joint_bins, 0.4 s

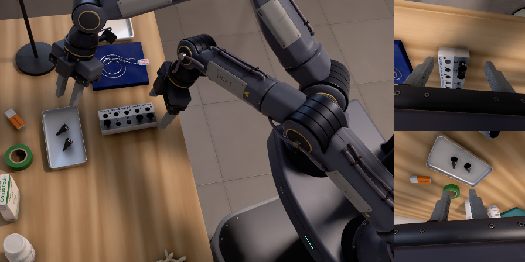R joints 40 36 25 69 -15 55 -50, 592 -428 983, 37 21 -90, -50 87 0, 31. L joints -65 87 1 36 -29 66 67, 385 -379 897, 34 -5 -94, 15 99 0, 86. Torso joints 515. Camera 665 220 1941, -28 -42 -86, -91 39 11

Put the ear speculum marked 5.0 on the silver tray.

128 128 128 128 128 128 128 73 134 83 131 192 119 110 137 199 128
